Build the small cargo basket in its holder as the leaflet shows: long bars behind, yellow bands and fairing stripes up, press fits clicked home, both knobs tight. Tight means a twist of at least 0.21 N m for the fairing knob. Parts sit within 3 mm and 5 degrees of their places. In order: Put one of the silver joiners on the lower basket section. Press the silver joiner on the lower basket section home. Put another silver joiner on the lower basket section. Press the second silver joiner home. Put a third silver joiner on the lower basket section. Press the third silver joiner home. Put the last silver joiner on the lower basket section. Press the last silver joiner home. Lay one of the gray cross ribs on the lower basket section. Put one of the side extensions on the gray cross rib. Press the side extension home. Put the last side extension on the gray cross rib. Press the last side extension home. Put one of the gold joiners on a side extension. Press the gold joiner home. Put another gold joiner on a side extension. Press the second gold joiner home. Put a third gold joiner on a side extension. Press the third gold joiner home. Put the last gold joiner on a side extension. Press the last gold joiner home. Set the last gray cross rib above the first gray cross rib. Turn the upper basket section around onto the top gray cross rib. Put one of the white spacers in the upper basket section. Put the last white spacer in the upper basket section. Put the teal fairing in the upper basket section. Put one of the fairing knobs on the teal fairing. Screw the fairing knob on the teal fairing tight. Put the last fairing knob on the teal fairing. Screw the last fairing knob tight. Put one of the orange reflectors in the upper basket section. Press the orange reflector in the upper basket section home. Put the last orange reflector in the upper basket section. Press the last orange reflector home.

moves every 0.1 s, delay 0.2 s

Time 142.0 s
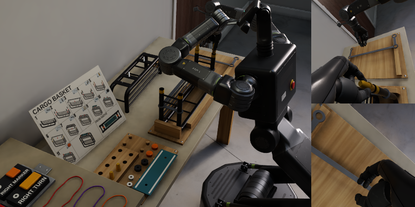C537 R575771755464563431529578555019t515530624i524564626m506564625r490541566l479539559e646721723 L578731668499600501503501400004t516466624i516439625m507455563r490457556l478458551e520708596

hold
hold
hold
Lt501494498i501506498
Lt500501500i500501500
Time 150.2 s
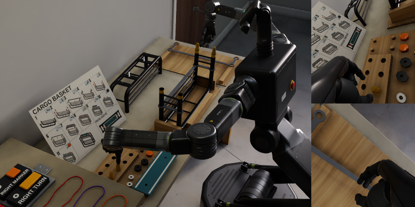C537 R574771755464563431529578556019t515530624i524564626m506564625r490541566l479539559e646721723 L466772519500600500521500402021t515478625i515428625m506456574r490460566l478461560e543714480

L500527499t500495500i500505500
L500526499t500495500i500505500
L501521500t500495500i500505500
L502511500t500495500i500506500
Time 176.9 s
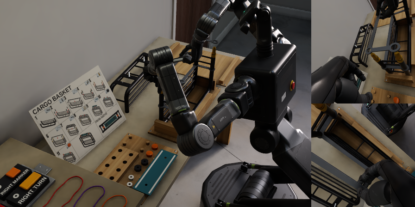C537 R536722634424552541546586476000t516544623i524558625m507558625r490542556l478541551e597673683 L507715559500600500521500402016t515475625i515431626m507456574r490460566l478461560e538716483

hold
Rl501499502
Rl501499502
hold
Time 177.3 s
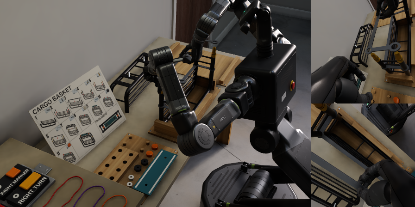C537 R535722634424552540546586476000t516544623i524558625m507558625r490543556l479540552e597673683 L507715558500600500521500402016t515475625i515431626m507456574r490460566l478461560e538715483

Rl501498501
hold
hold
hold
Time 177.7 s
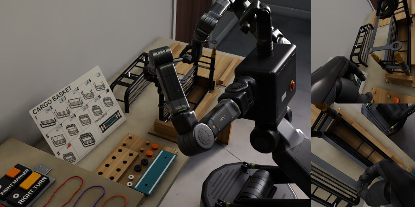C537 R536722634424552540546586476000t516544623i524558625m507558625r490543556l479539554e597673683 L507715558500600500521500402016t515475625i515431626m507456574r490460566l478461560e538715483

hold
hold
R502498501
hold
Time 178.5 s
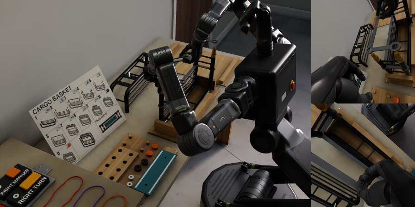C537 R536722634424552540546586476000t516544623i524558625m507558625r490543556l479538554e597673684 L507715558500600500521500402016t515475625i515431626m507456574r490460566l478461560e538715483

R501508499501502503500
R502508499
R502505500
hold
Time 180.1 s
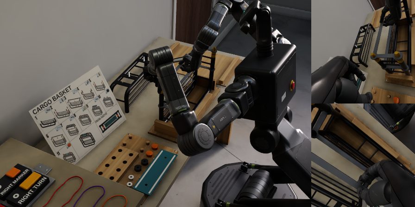C537 R535734634423547543541588478000t516544623i524558625m507558625r490543556l479538554e593677683 L507715558500600500521500402016t515475625i515431626m507456574r490460566l478461560e538715483

hold
hold
hold
Rt501507497i499495498m500495498
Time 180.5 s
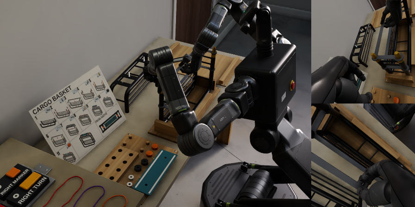C537 R535735634423547543541588478000t516544623i524558625m507558625r490543556l479538554e593677683 L507715558500600500521500402016t515475625i515431626m507456574r490460566l478461560e538715483

Rt501500500i500499500m500499500
Rt500499500i500501500m500501500
Rt500499500i500501500m500502500
R502499501t500498500i500502499m500502499
Rt500497500i500502499m500502499
Rt499491501i499505500m499505500r500500503l500500502
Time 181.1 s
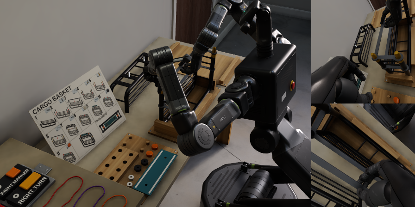C537 R535735634423547543541588478003t516543623i524560626m507561626r490543556l479538554e593677683 L507715558500600500521500402016t515475625i515431626m507456574r490460566l478461560e538715483

Rt499490501r500499504l500500503
Ri500502500m499502500r500497504
R501499500t500495501i500499500m500498500r500499505
Rm500498500l500500502
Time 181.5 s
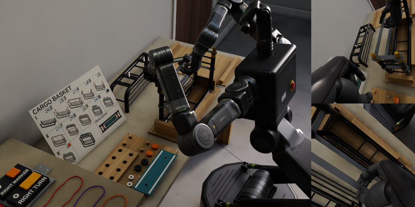C537 R535735634423547543541588478017t515533624i523565626m506566625r490542559l479538556e593677683 L507715558500600500521500402016t515475625i515431626m507456574r490460566l478461560e538715483

Rr500500504
hold
Rr500500502l500501501
R504499499
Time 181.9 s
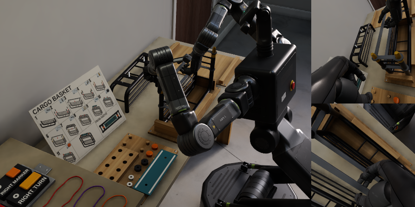C537 R535735634423547543542588478019t515530625i524564626m506564625r490540564l479538558e593677683 L507715558500600500521500402016t515475625i515431626m507456574r490460566l478461560e538715483

R509499496r500500501
R514497494l501500501
R516495492
R513490494
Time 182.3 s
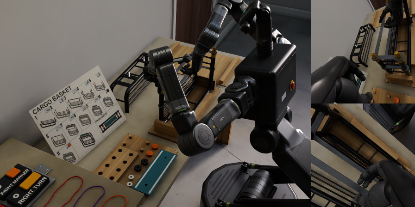C537 R537736633423547543542588478019t515530625i524564626m506564625r490540566l478539559e593677683 L507715558500600500521500402016t515475625i515431626m507456574r490460566l478461560e538716483

R508485497
R504486500
R501492500
R501497500
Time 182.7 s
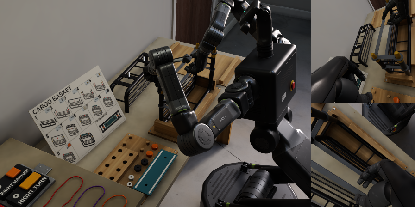C537 R541731631423547543541588478019t515530625i524564626m506564625r490540566l479539560e595674682 L507714558500600500521500402016t515475625i515431626m507456574r490460566l478461560e538715483

hold
hold
R502496500 L502496500
R502489500e500495499 L503489500e501493500
R503480500e501490499 L503479499500500501500e502484499
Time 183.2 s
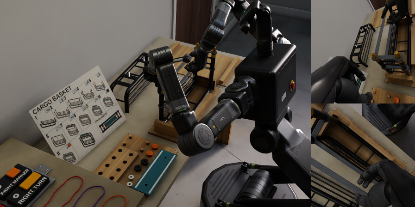C537 R541730631423547543542588478019t515530625i524564626m506564625r490540566l479539560e595674682 L507714558500600500521500402016t515475625i515431626m507456574r490460566l478461560e538716483

R503472499501500501500e503485498 L503471499e500479501
R503470499e503485498 L503470500e493483506
R501476500e502487498 L502475501500500500500e492488507
R500481501e502488499 L500481501e497488504
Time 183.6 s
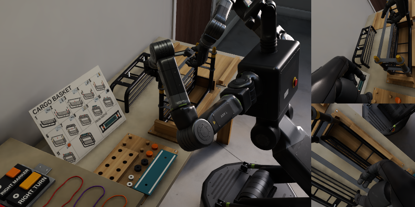C537 R542720630423546544541589479019t515530625i524564626m506564625r490540566l479539560e596668681 L508705558499600501521501402016t515475625i515431626m507456574r490460566l478461560e536709485

R500481501e502486499 L500481501e499486503
R501479501e503485499 L501478501e499482503
R501479501e503486499 L501478501e499483504
R501483501499500500500e501489500 L500482501e499485503
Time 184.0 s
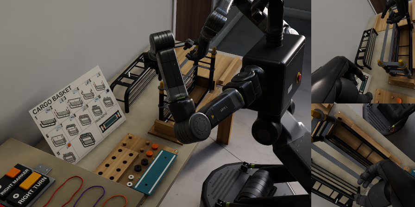C537 R541712630423546544541589479019t515530625i524564626m506564625r490540566l479539560e598663681 L508697558499600501521501402016t515475625i515431626m507456574r490460566l478461560e535704487

R500487501e500491500 L499487502e504483499
R499494502499500499500e498498501 L499493502499500499500
Re497503500
L501500501
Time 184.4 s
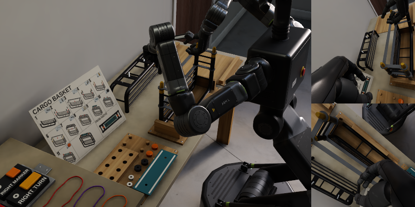C537 R541707631423547543541588478019t515530625i524564626m506564625r490540566l479539560e598660681 L507691558500600500521500402016t515475625i515431626m507456574r490460566l478461560e535698487

hold
hold
hold
B503502504
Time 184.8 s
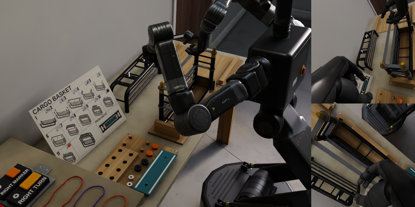C537 R541708631423548543542588478019t515530625i524564626m506564625r490540566l479539560e598661682 L507692558500600500521500402016t515475625i515431626m507456574r490460566l478461560e535698488

B513508514
B526516528
B538523541
B545528549
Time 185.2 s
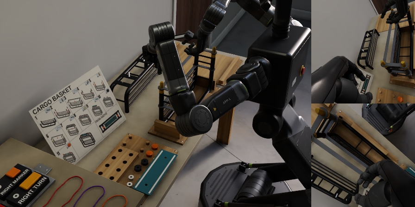C537 R538707629422547541542588479019t515530625i524564626m506564625r490540566l479539560e594661681 L506691555499600500523500403016t515475625i515431626m507456574r490460566l478461560e534698486

B548530552
B546529550
B540525544
R506497501500500501500 B529518532
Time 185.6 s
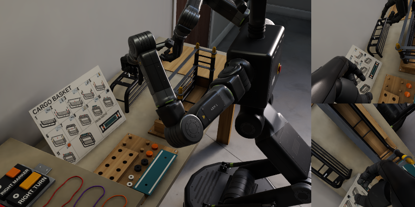C537 R504708613417548528546588486019t515530625i524564626m506564625r490540566l479539560e551661673 L484692535501600500539500408016t515475625i515431626m507456574r490460566l478461560e526698470

L505496502500500501500 B515509517
L506496503
hold
hold
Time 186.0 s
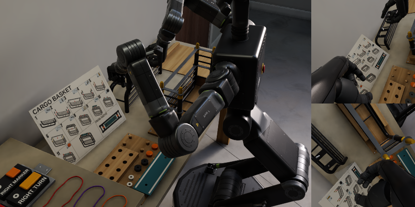C537 R494708605415547523546588489019t515530625i524564626m506564625r490540566l479539560e537660669 L479692526500600500544500410016t515475625i515431626m507456574r490460566l478461560e524698464

hold
hold
hold
hold
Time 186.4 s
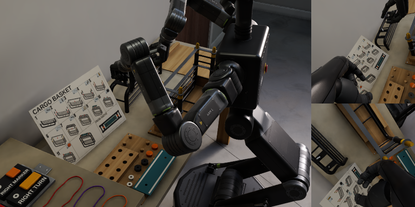C537 R495708605415547523546588489019t515530625i524564626m506564625r490540566l479539560e537660668 L479692527500600500544500410016t515475625i515431626m507456574r490460566l478461560e524698465

hold
hold
hold
R500499501i500499500 L500499501
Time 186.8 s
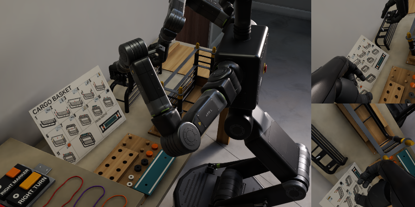C537 R494708605415547523546588489019t515530625i524564626m506564625r490540566l479539560e537660669 L479692527500600500544500410016t515475625i515431626m507456574r490460566l478461560e524698465

R500499505500497499500t500495500i500505500m500505500 L500500504t500504500i500497500
R499500510501493498500t500491500i500508500m500508500 L499500509500499500500
R497500516501487497500i500508500 L499501515500498500500
R495500521501483496500m500504500 L497503519500497500500
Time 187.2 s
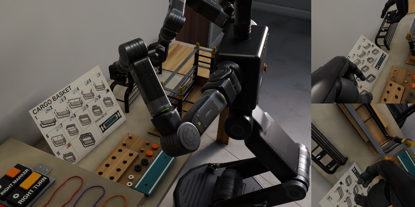C537 R494708606415548521547588490024t515528625i524566626m506566625r490540566l479539560e537661669 L479692527500600500544500410019t515477625i515430626m507456574r490460566l478461560e523698465

R494499524501481495500 L496505524500496500500
R494500525502480495500 L495505527500496500500
R494500524502480495500 L495505530500495500500
R494500524502480495500 L495506531500495500500
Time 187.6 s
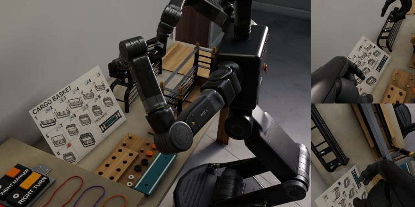C537 R492708615415553499553584505036t515521625i524572626m506572625r490540566l479539560e542666682 L477694537500600500549500413022t515479625i515428626m507456574r490460566l478461560e516701470

R493499524502480495500 L495506532500495501500
R493500525502480495500 L495506531500495501500
R493500525502480496500 L496507531500495500500
R494501524503480496500 L496507531500495500500
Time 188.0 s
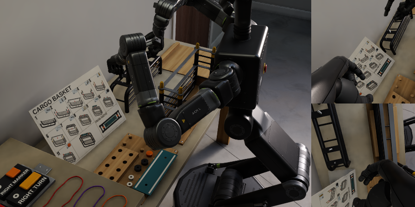C537 R489709623423560478555580522036t515521625i524572626m506572625r490540566l479539560e547671692 L475697549500600500555500416022t515479625i515428626m507456574r490460566l478461560e508703478

R494501524503479497500 L497507532500495500500
R493501524503479497500 L497507532500495501500
R493502524503480498500 L497508531500495501500
R492503524503480498500 L497508531500495501500
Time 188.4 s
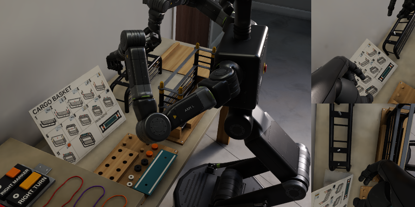C537 R487710632435564460550576540036t515521625i524572626m506572625r490540566l479539560e551675698 L473700561501600500560499420022t515479625i515428626m507456574r490460566l478461560e501705487

R493504524503480497500 L498508531500495500500
R493504524503479497500 L499509532500495500500
R493504523503479497500 L500510532500495500500
R493505522503479498500 L500510531501495501500
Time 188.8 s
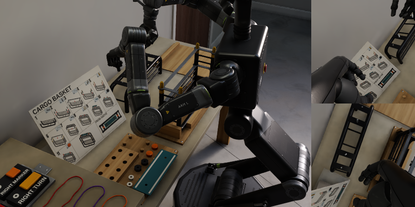C537 R484712641450568446540573556036t515521625i524572626m506572625r490540566l479539560e554678701 L472704573500600499566499425022t515479625i515428626m507456574r490460566l478461560e495706496

R492506522503480498500 L500510530501495501500
R492506522503480498500 L501510530500495500500
R492506521503480497500 L501510531500495500500
R493507520503480497500 L502511530500495500500
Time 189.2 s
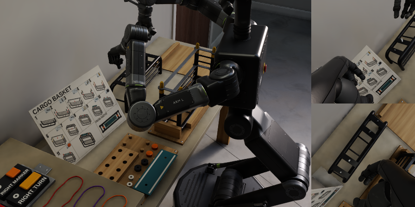C537 R481714649470572437525570567036t515521625i524572626m506572625r490540566l479539560e554681702 L471709586500600500571500429022t515479625i515428626m507456574r490460566l478461560e491707506

R493508520503479497500 L502511530500495501500
R493508520503479498500 L503511529500495501500
R492509520503479499500 L503512530500495500500
R493510520502480500500 L503513529501495500500
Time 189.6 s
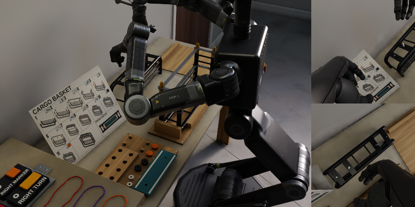C537 R479717657489575434510567574036t515521625i524572626m506572625r490540566l479539560e553682701 L472713596500600499575500434022t515479625i515428626m507456574r490460566l478461560e489708514

R493511519502480501500 L504513529501496500500
R493511518502480501500 L505512528500495501500
R493511518502479501500 L505513528500495501500
R493512517502479501500 L505513529500495500500
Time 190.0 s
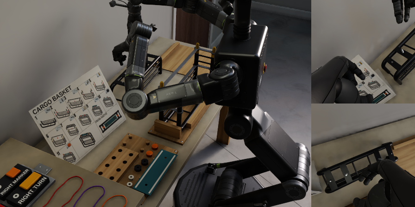C537 R476722666509576436486564575036t515521625i524572626m506572625r490540566l479539560e550684699 L473719609500600500580500439022t515479625i515428626m507456574r490460566l478461560e487711527

R494513517502479501500 L505514528500495500500
R494514516502479501500 L506514528500495500500
R494514515502479501500 L507514527500495501500
R494515514503480502500 L507514527501495500500
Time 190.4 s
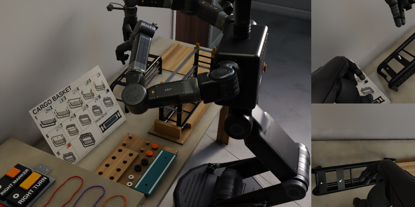C537 R474727672525578442467563570036t515521625i524572626m506572625r490540566l479539560e548686697 L474724619500600499583499444022t515479625i515428626m507456574r490460566l478461560e487712535

R495515513503480502500 L506514527501495500500e503502524
R495516513502479501500 L506514527500495500500e502495523
R495517512502479500500 L506512527500496501500e501490521
R495517512502479501500 L506512525501496501500e503494521
